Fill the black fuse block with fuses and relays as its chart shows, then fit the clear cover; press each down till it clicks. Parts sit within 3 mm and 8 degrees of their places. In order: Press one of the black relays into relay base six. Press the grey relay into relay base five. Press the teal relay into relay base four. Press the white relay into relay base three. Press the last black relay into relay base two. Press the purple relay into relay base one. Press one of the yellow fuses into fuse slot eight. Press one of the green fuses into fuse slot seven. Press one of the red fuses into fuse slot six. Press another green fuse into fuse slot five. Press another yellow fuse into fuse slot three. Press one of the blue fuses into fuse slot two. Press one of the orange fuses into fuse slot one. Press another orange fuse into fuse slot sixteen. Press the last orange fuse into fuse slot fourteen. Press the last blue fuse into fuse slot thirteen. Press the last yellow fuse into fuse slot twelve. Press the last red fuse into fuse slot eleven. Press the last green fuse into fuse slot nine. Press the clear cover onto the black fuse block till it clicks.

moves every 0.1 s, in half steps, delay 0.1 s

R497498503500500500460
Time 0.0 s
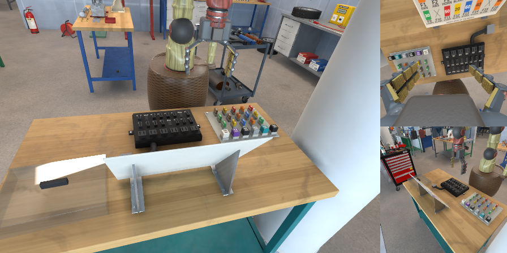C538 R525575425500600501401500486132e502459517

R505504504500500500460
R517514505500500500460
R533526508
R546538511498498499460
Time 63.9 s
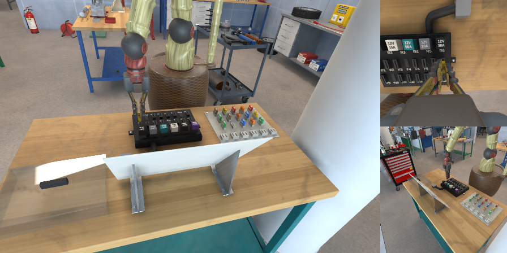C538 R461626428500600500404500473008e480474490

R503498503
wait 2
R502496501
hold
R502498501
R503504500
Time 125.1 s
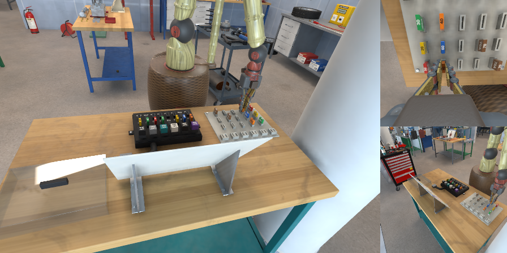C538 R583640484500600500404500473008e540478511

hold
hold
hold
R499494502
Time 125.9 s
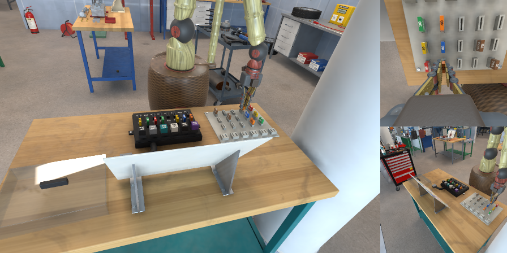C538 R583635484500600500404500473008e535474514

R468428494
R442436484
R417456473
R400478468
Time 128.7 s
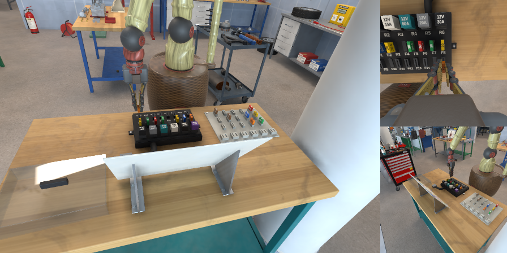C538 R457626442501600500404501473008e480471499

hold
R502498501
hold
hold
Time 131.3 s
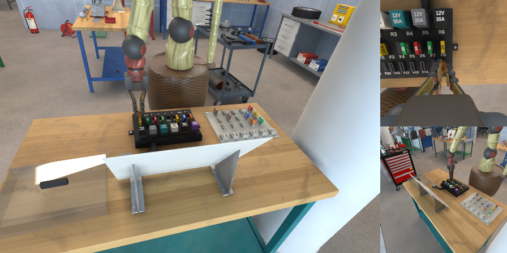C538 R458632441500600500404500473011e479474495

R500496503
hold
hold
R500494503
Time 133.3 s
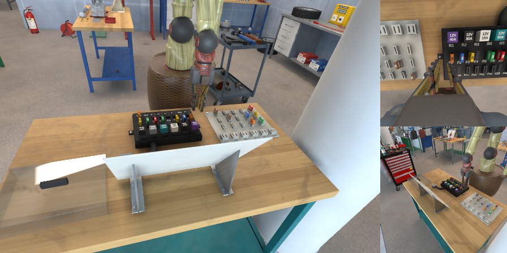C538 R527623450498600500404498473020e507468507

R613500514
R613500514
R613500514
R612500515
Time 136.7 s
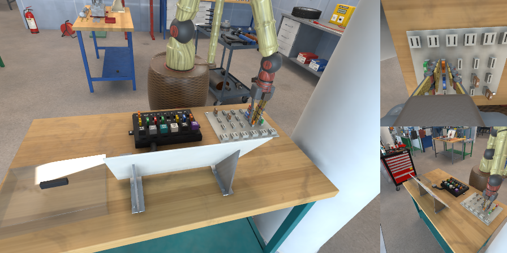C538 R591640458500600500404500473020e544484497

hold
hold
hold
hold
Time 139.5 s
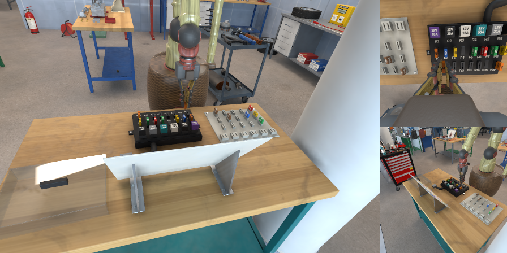C538 R501620449502600500404502473008e496466512

R383502491
R394510490
R413518493
R445526497
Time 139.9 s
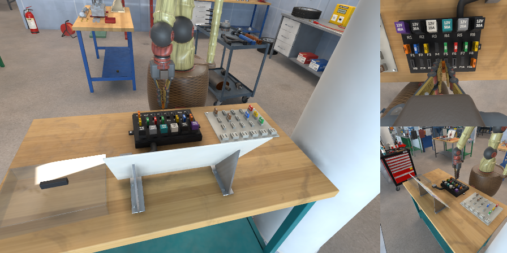C538 R479621446502600500404502473008e489468507

R473528498
R492518501
hold
hold
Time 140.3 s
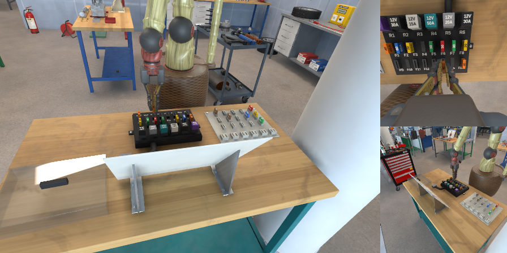C538 R473626446501600500404501473008e487470504

hold
hold
hold
R500504500
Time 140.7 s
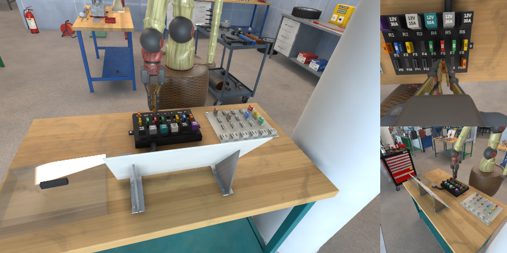C538 R473626446500600500404500473008e487470503

R500508503
R500512503
R499512502499500502500
R499514502
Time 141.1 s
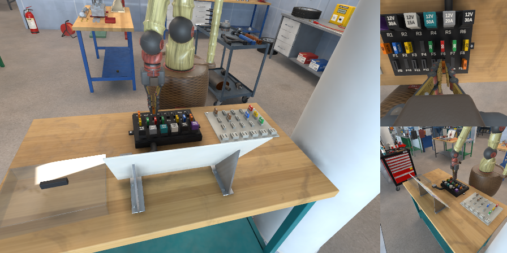C538 R473628446500600500404500473008e487471501

R500518503
R500528503
R499530502
R499520502
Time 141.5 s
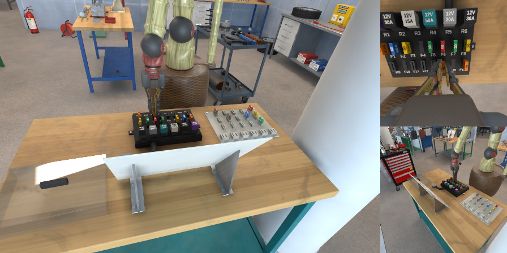C538 R473631446500600500404500473008e486472499

hold
hold
R499504502
R499498502500500500512
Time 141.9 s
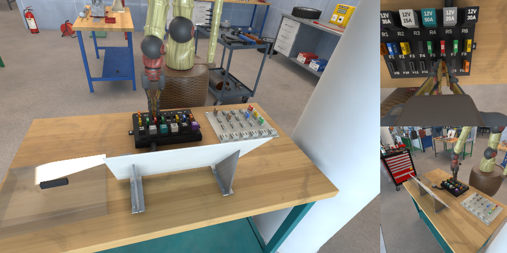C538 R473632446500600500404500473008e486472499

R499496502
hold
R499496502
hold
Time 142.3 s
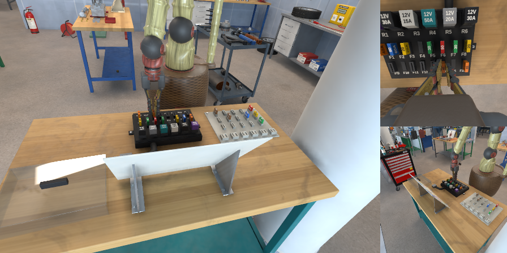C538 R473632445500600500404500473017e486472499

hold
R500494503
R500480503
R503464503
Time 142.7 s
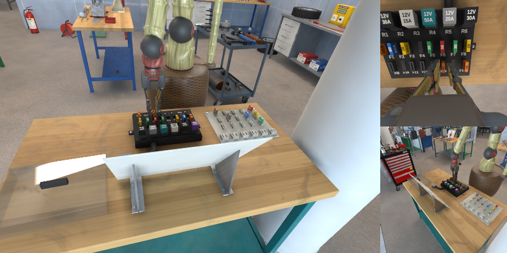C538 R473631446500600500404500473020e486471500

R520458507
R543460511
R573472517
R596486521
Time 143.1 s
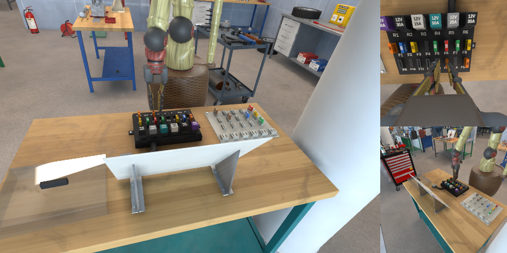C538 R479623447500600499404499473020e491467508

R606496524
R608500526
R608502526
R608502526
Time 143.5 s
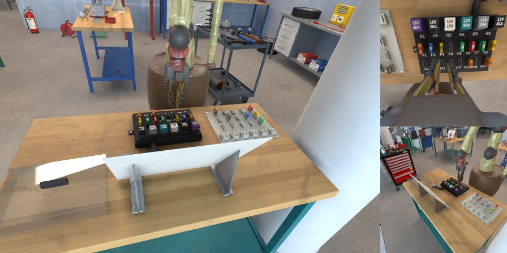C538 R502622452498600500404498473020e499466512

R608502526
R607502527
R606500524
R606500524
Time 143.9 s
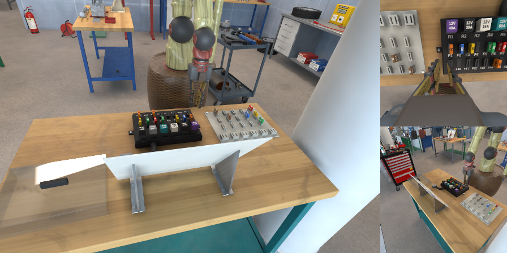C538 R524623457498600499404498473020e506467513

R606500524
R606502524502500494500
R608502526
R606500524
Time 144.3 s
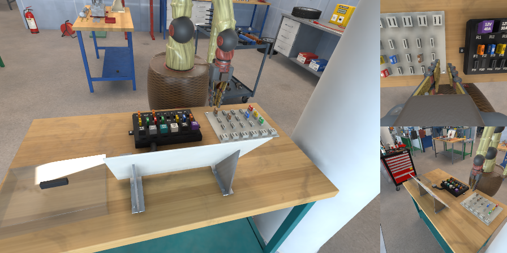C538 R547624462498600500404498473020e515468512

R606500524
R606500524
R605506526
R602512523
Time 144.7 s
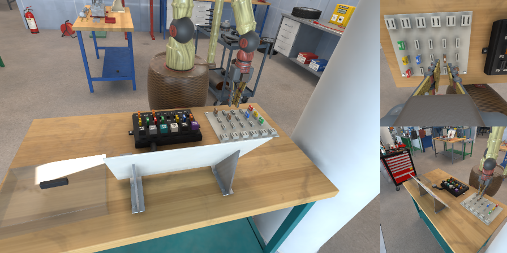C538 R570624467498600500404498473020e526471511

R586524520
R565534514
R535538509
R513532503
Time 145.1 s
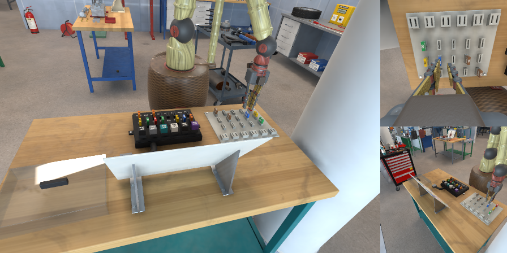C538 R587631471498600500404498473020e538477508

R499518502
hold
hold
hold
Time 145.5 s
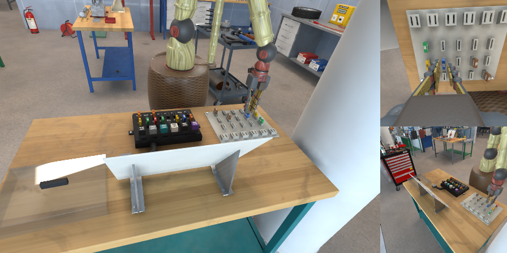C538 R587634471499600500404500473020e539478507

R499512502
R499524502
R497526503
R499518502498500499500
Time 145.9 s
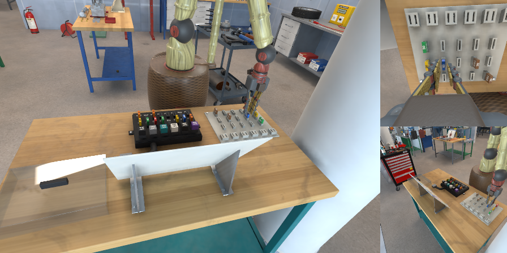C538 R587638471499600500404500473020e541480505

R496510502
hold
hold
R499496502500500500480
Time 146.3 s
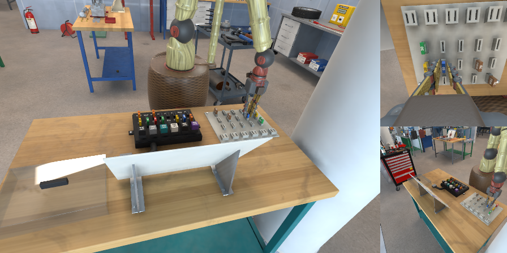C538 R587640471500600500404500473020e542481504

hold
hold
hold
hold
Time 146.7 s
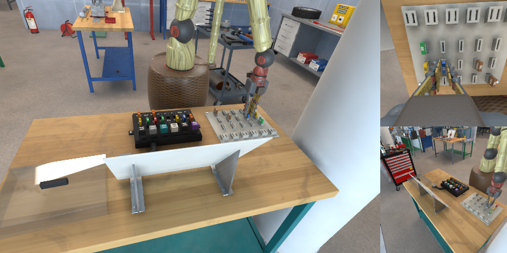C538 R587640471500600500404500473009e542481504

hold
hold
hold
R497494503
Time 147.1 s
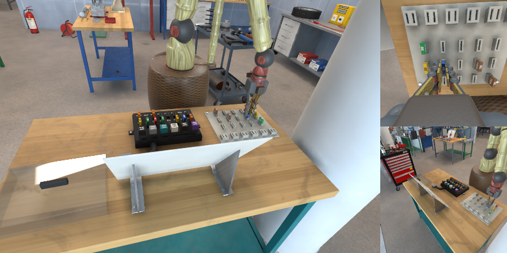C538 R587640471500600500404500473008e542481504

R497480503
R496462502
R496442502
R492430501
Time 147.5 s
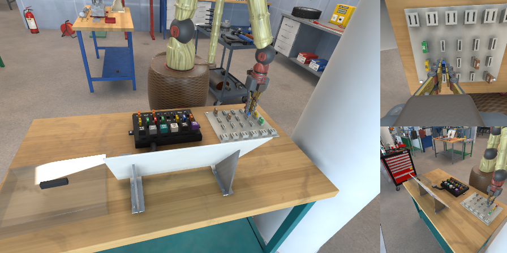C538 R587634471500600500404500473008e538477507

R470426495
R441434488
R415454484
R398478482
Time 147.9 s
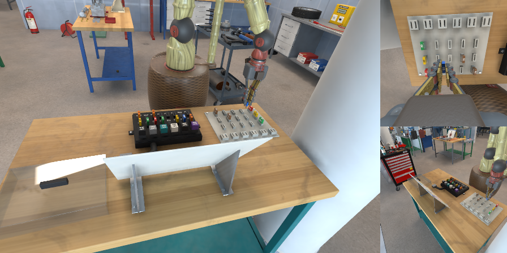C538 R576621469501600500404501473008e525470513

R392492480
R392496477
R391498479
R391498479
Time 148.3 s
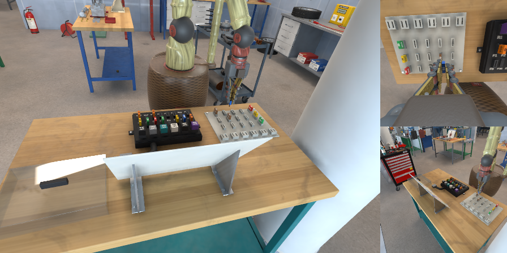C538 R554620464501600501404501473008e514467515

R390498480
R390498480
R391498479
R391500479
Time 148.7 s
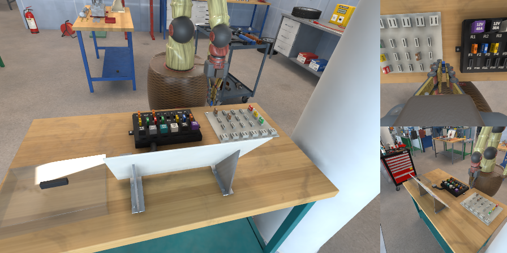C538 R531620459502600501404502473008e506466516

R389498477
R388498479
R390498480
R390500480
